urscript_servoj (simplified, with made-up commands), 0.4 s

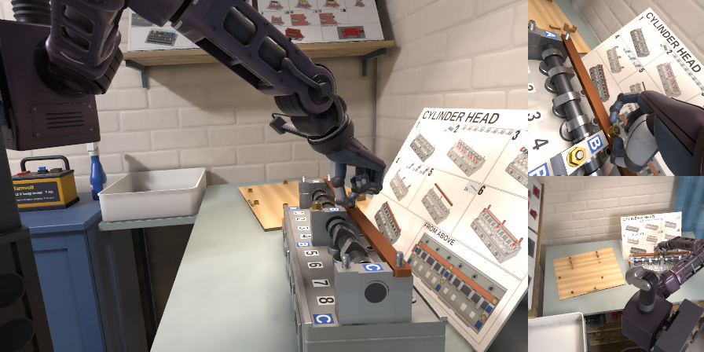R joints 56 118 -92 101 101 -19 -1, 262 -573 131, 0 0 -100, 94 -34 0, 5, tips 5 27 90, 25 50 92, 6 38 58, -8 34 53, -18 33 47. Torso joints 696. Base. Camera -214 -808 294, 74 64 -21, 65 -76 -5
servoj([0.9720, 2.0550, -1.5979, 1.7678, 1.7663, -0.3323, -0.0112])
rq_move(240)
set_thumb([0.005, 0.027, 0.090])
set_index([0.025, 0.050, 0.092])
set_middle([0.006, 0.038, 0.058])
set_ring([-0.008, 0.034, 0.053])
set_little([-0.018, 0.033, 0.047])
set_torso([0.696])
set_base([0.000, 0.000, 0.0000])

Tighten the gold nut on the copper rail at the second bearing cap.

servoj([0.9730, 2.0541, -1.5984, 1.7662, 1.7676, -0.3329, -0.0127])
rq_move(255)
set_thumb([0.012, 0.035, 0.089])
set_index([0.019, 0.041, 0.090])
set_middle([0.006, 0.038, 0.057])
set_ring([-0.008, 0.034, 0.052])
